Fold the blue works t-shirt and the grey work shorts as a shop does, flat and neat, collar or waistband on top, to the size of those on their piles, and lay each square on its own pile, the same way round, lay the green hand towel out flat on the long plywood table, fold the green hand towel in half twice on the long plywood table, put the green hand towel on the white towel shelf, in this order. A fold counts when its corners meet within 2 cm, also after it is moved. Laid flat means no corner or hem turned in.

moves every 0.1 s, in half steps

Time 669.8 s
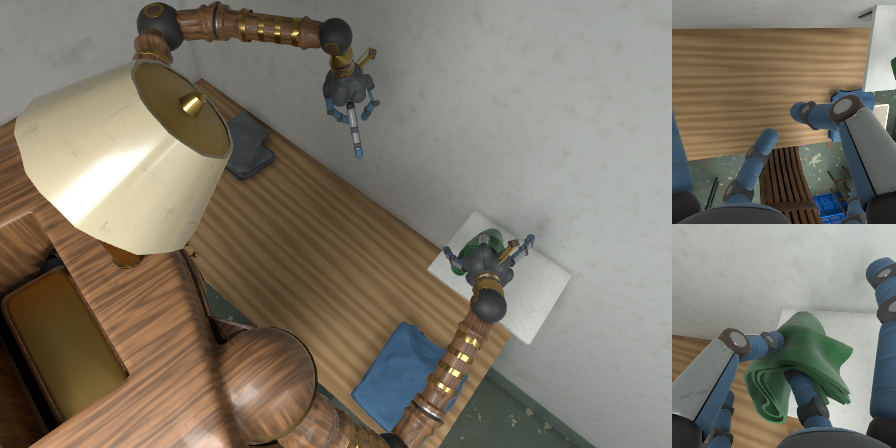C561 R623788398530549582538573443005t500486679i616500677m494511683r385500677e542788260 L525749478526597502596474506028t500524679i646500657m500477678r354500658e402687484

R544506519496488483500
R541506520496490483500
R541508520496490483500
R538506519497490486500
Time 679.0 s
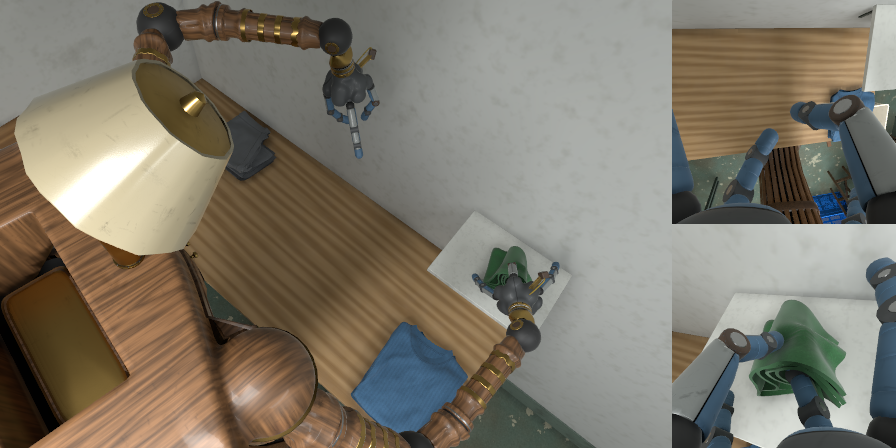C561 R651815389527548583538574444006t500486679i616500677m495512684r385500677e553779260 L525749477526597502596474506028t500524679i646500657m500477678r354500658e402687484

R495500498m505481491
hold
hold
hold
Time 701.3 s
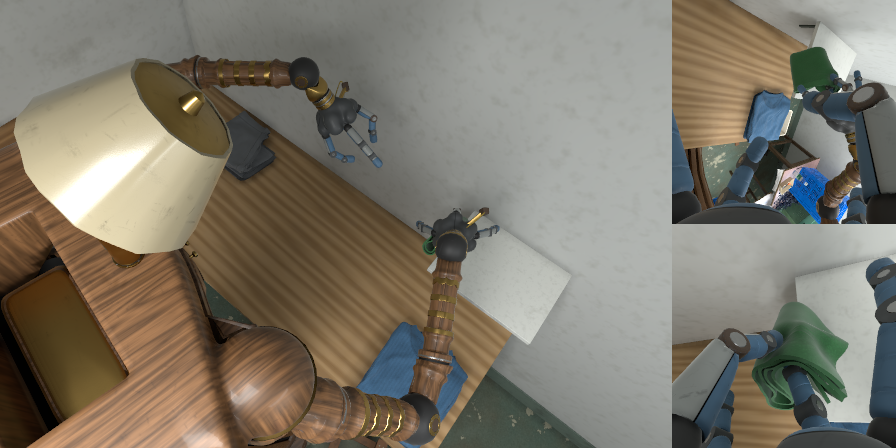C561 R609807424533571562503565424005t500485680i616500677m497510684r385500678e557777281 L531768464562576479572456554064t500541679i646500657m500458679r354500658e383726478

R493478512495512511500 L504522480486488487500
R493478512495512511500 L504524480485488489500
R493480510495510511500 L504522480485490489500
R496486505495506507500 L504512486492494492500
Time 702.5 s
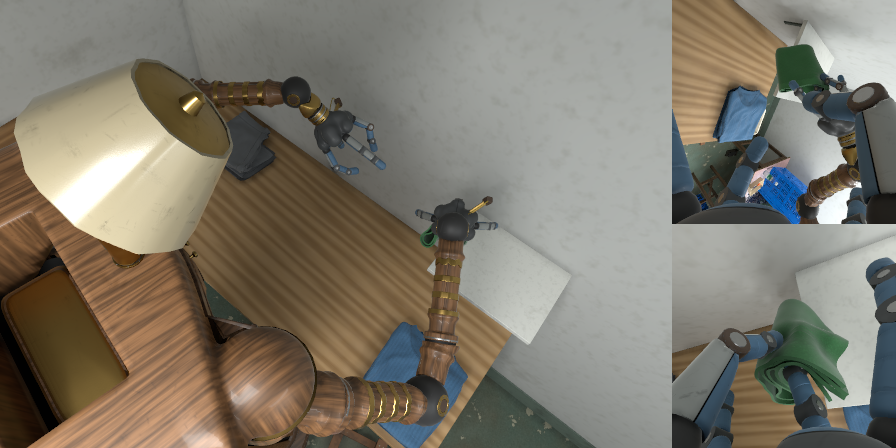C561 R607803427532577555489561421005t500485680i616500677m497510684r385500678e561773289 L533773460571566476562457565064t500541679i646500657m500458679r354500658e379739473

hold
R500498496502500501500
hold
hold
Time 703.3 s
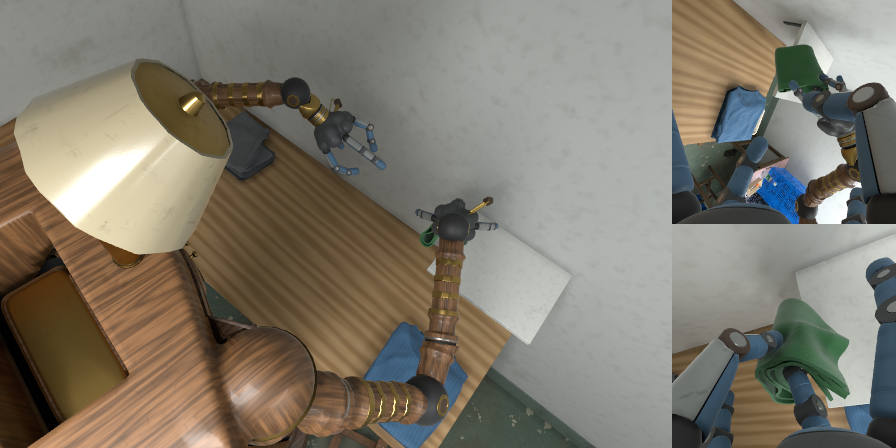C561 R607802428531578555486561422005t500485680i616500677m497510684r385500678e562772290 L533774459572565476560457567064t500541679i646500657m500458679r354500658e378741472

R493480510493512510500 L504524480486488487500
R493480510493512510500 L504522480486488487500
R493480510493512510500 L505522478484488486500
R492480508492510509500 L505522478484488486500
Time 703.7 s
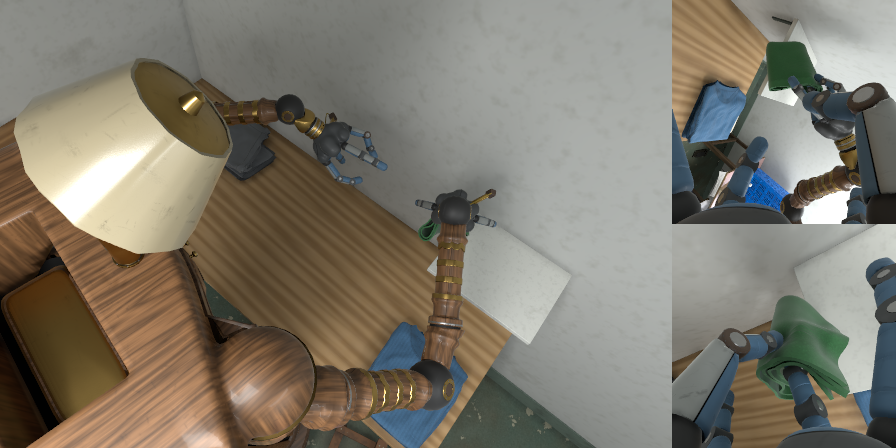C561 R606799431530583548475555420005t500485680i616500677m497510684r385500678e565767297 L535779456580554476550461577064t500541679i646500657m500458679r354500658e374754464

R492482508491510511500 L505522478486488487500
R495482507491512511500 L505524478485488489500
R495482507492510509500 L506524481485488489500
R495482507490510509500 L506522481486488487500
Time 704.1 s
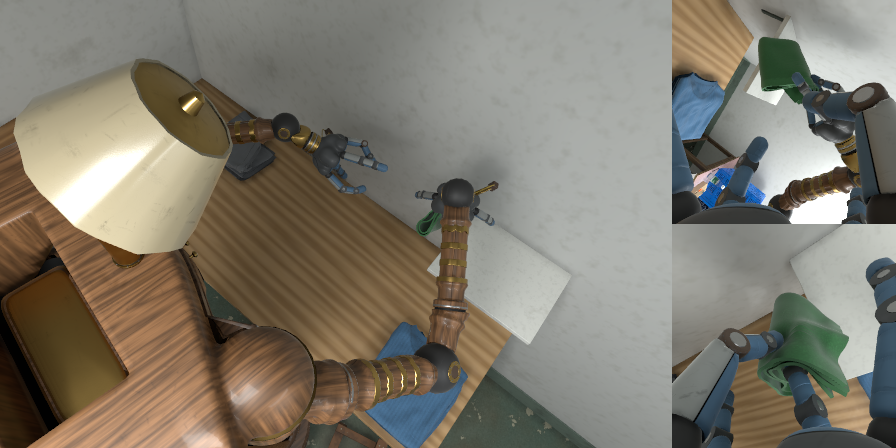C561 R604795433527588540464547419005t500485680i616500677m498510684r385500678e567761305 L537785452587544478539466586064t500541679i646500657m500458679r354500658e372766454

R494482508489510510500 L504522480486488487500
R495480507492512509500 L505524478485488489500
R493482506492512509500 L505524478485488489500
R495482507490510509500 L505522478486488487500
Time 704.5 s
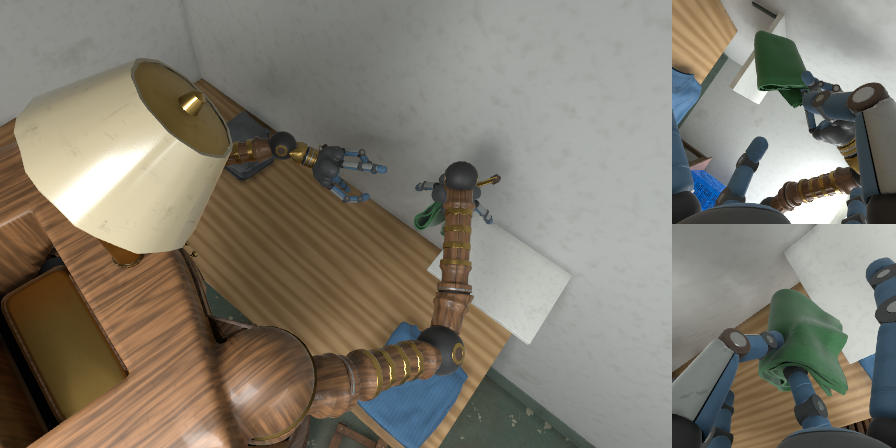C561 R603792435523592531454538420005t500485680i616500677m498510684r385500678e569755314 L538790449593533482528473592064t500541679i646500657m500458679r354500658e370778442

R496484505490510509500 L505522478486488487500
R495484507492510509500 L505522478485488489500
R495484507491510511500 L507522479485488489500
R496482505491510511500 L507522479486488487500
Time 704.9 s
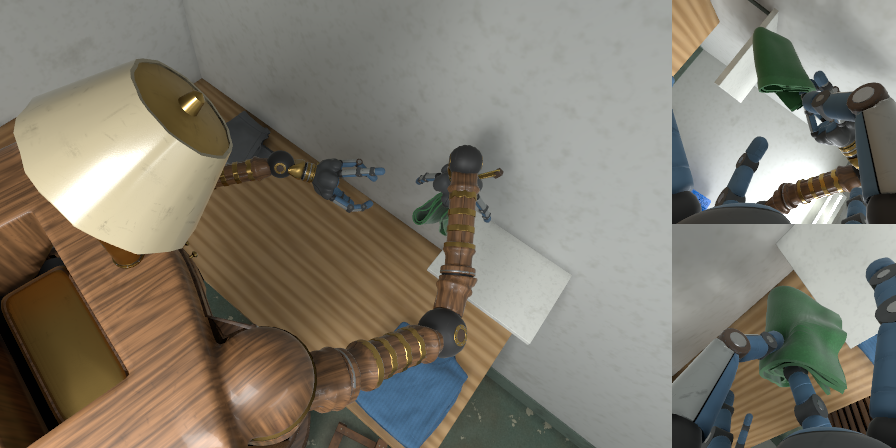C561 R602789437518596522445528421005t500486680i616500677m498510684r385500678e569748322 L540795445597522488517482597064t500541679i646500657m500458679r354500658e370787430

R496484505492512509500 L505524478486488487500
R496482505490512509500 L504524480485488489500
R496484505490510509500 L505522478485488489500e505514474
R495484507492510509500 L507522479485488489500e505508485
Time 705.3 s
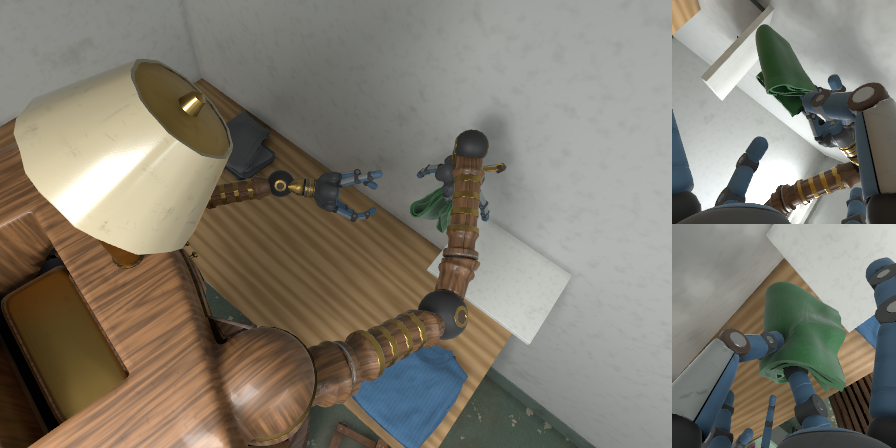C561 R601786438512598513437518424005t500486679i616500677m498510684r385500678e569742330 L542800441599512495506492600064t500541679i646500657m500458679r354500658e370792420

R497488503492508508500 L505518483489490491500e507508488
R496490500495506507500 L503514484491494492500e508508492
R496492498496504505500 L500510489493496495500e507506494
L501504494496496498500e509504495
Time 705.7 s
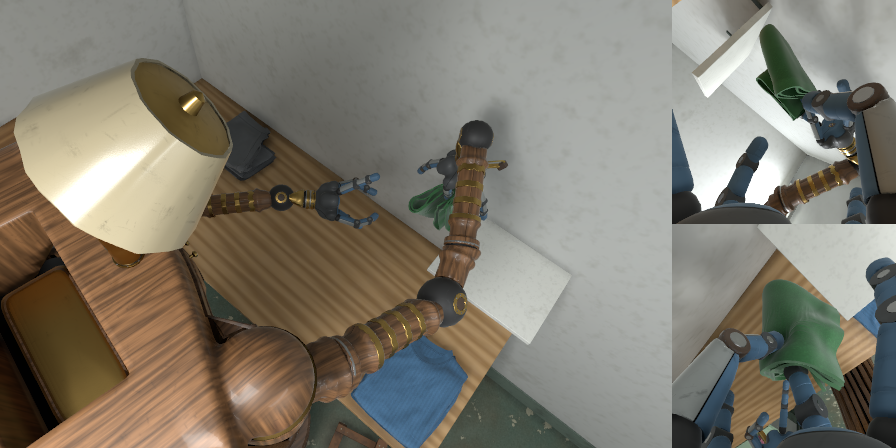C561 R600784440507599508432511427005t500486679i616500677m498511684r385500678e568738335 L543803439600505500500500600064t500541679i646500657m500458679r354500658e370793418

R500496496500502500500 L501500494
hold
hold
hold
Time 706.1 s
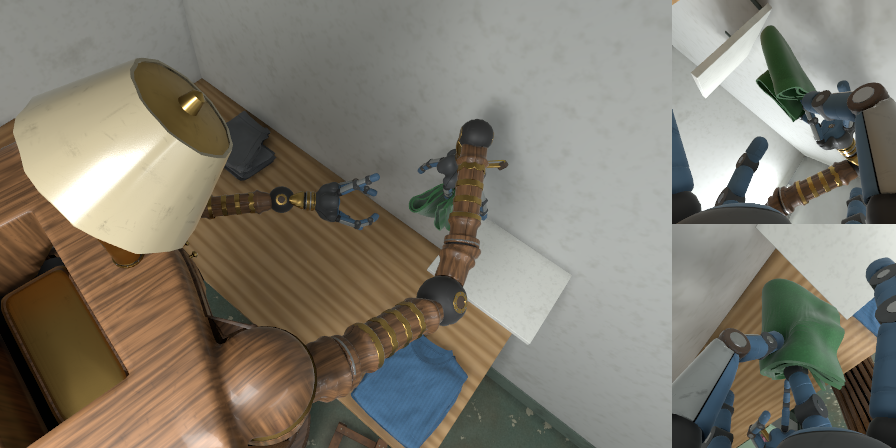C561 R600784439507599508432511428005t500486679i616500677m498511684r385500678e568737335 L543804439600505501499500600064t500541679i646500657m500458679r354500658e370793418

hold
hold
hold
hold
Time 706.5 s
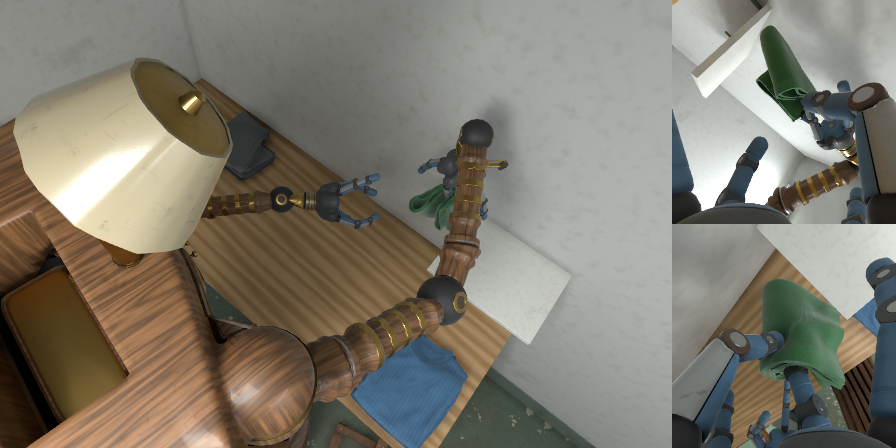C561 R600784440507599508432511428005t500486679i616500677m498511684r385500678e568737335 L543804439600505501499500600064t500541679i646500657m500458679r354500658e370793418

hold
hold
hold
hold
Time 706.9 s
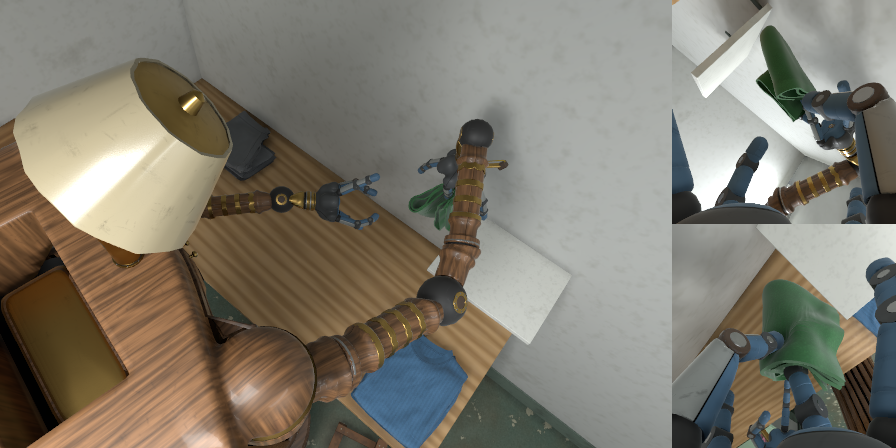C561 R600784439507599508432511428005t500486679i616500677m498511684r385500678e568737335 L543804439600505501499500600064t500541679i646500657m500458679r354500658e370793418

hold
hold
hold
L502498495501500498500
L505500493503498497500
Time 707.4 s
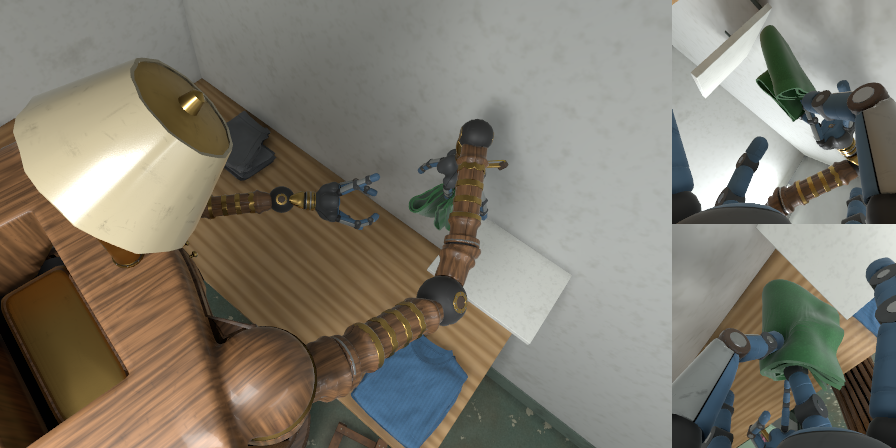C561 R600784439507599508432511428005t500486679i616500677m498511684r385500678e568737335 L543804439600505501499500600064t500541679i646500657m500458679r354500658e370793418

L508504491506496496500
L514508489507494494500
L521512487508492492500
L527512483510492491500e550546406
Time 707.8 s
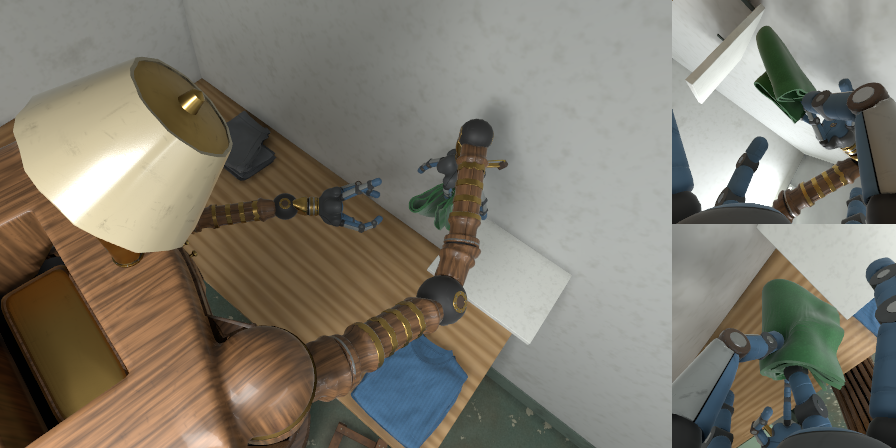C561 R600784440507599508432511428005t500486679i616500677m498511684r385500678e568737335 L546805437600500505495495600064t500541679i646500657m500458679r354500658e374799408

L529510484511492490500e554538412
L527508488511492490500e548526440
L526508492510492491500e541516466
L523510493510492491500e537510479
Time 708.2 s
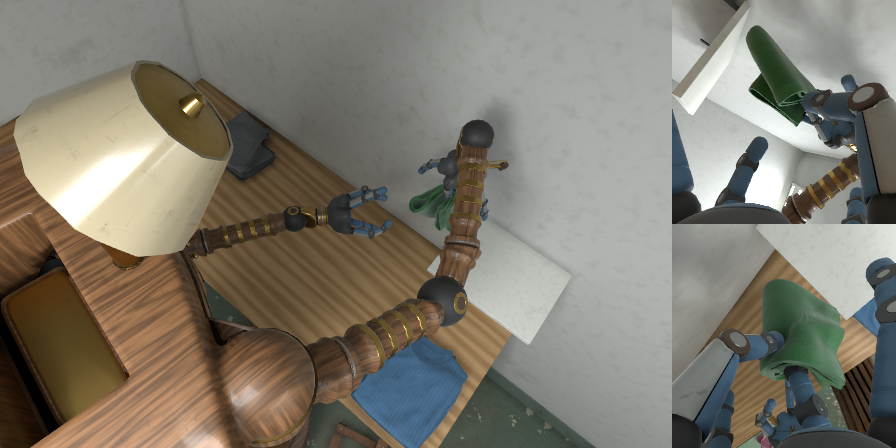C561 R600784439507599508432511428005t500486679i616500677m498511684r385500678e568737335 L553807435599492511488488599064t500541679i646500657m500458679r354500658e384805393

L523508493510492491500e537508479
L524506491510490491500e541510476
R497496497 L524504491511490490500e544510475
L526504492511490490500e549508473
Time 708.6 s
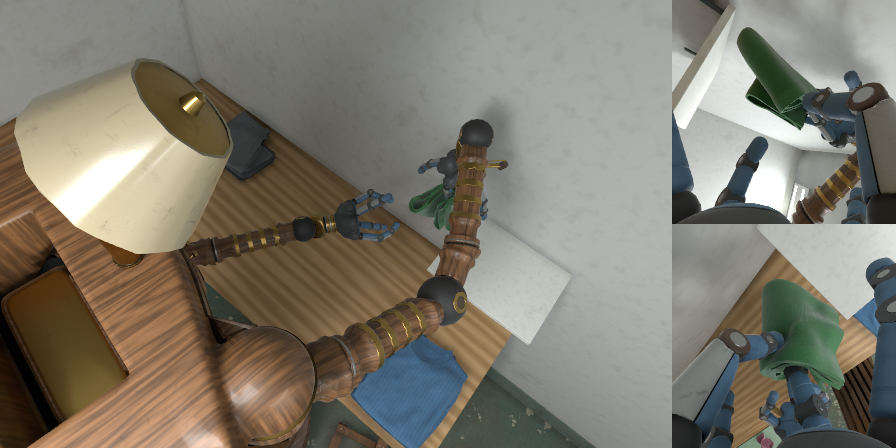C561 R600784440507599508432511428005t500486679i616500677m498511684r385500678e568737335 L559809435597484516481481596064t500541679i646500657m500458679r354500658e392807388

L527502494510490491500e551506472
L527500494510492491500e551506474
L526498496508494492500e547504477
L525498498e543502482
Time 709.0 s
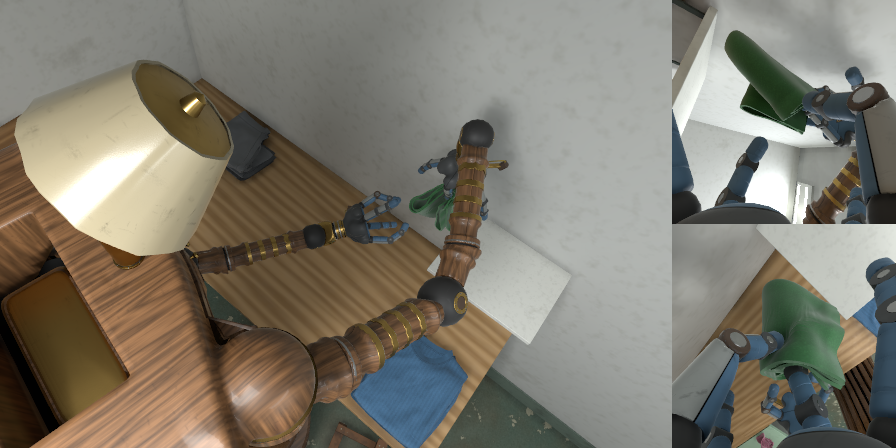C561 R600784439507599508432511428005t500486679i616500677m498511684r385500678e568737335 L566809435595476521474476593064t500541679i646500657m500458679r354500658e402808383

L524494500e542500479
L524492500
L522492499
L522494499
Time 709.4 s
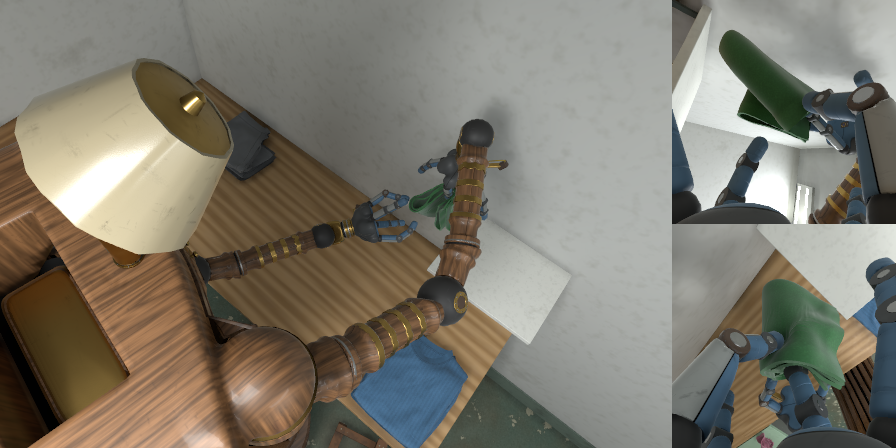C561 R600784439507599508432511428005t500486679i616500677m498511684r385500678e568737335 L572808436595476521473476593064t500541679i646500657m500458679r354500658e411808377

L523490502
L524488504e567490446
L522488505e562488457
L518488504e551488472
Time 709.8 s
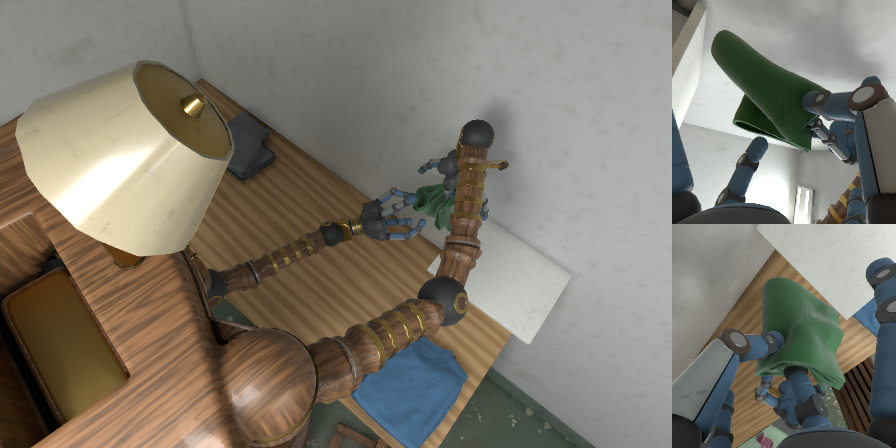C561 R600784439507599508432511428005t500486679i616500677m498511684r385500678e568737335 L578806437595476521474476593064t500541679i646500657m500458679r354500658e424807366

L511490505e540490483
L505494504e531492485
L500496500e525492489
Le516494494
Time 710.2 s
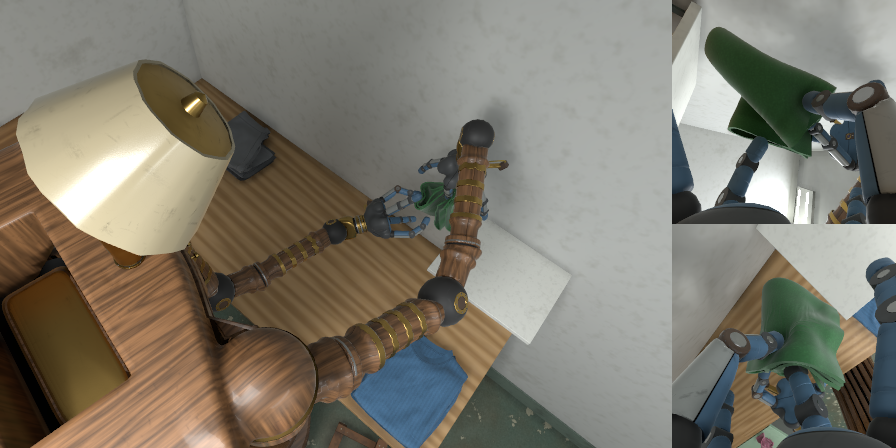C561 R600784439507599508432511428005t500486679i616500677m498511684r385500678e568737335 L581805438595476521473476593064t500541679i646500657m500458679r354500658e429805363

hold
L496498498
hold
hold
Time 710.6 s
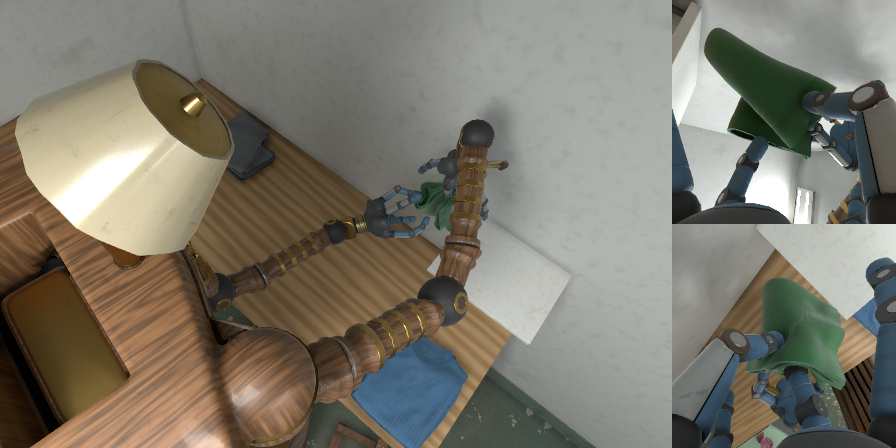C561 R600784439507599508432511428005t500486679i616500677m498511684r385500678e568737335 L581805438595476521473476593064t500541679i646500657m500458679r354500658e429805363

hold
hold
hold
hold
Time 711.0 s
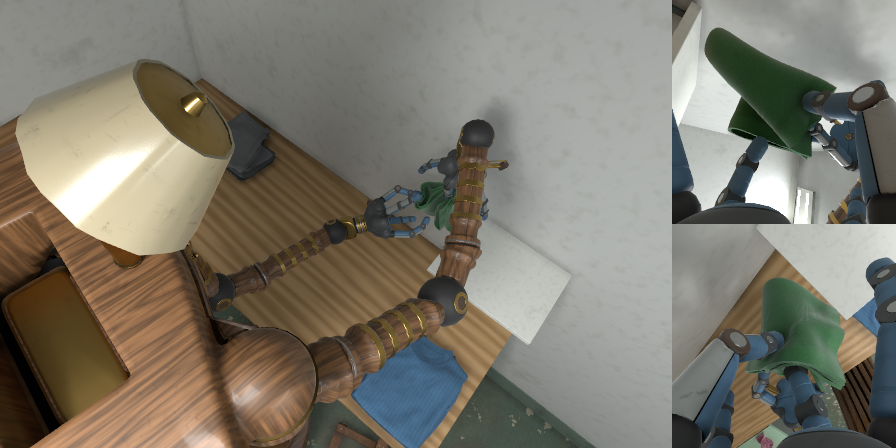C561 R600784439507599508432511428005t500486679i616500677m498511684r385500678e568737335 L581805438595476521473476593064t500541679i646500657m500458679r354500658e429805363

hold
hold
hold
hold
